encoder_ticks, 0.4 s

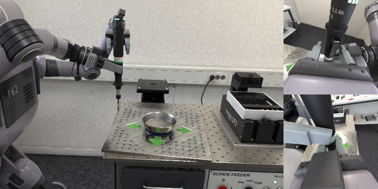R joints 130 -3 -102 99 -124 73 -78, 476 114 285, 91 23 -35, 25 -97 0, 33. L joints 75 32 -25 90 108 -83 157, 477 114 355, 14 -93 -34, -99 -14 0, 58. Torso joints 263. Camera 580 -783 526, -1 93 -36, 100 2 3
3522,2008,890,3169,633,2879,1158,33,2900,2409,1766,3075,3274,1101,3833,58,263

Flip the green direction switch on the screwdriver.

3523,2009,892,3169,631,2880,1158,0,2883,2350,1827,3000,3362,1117,3756,58,263
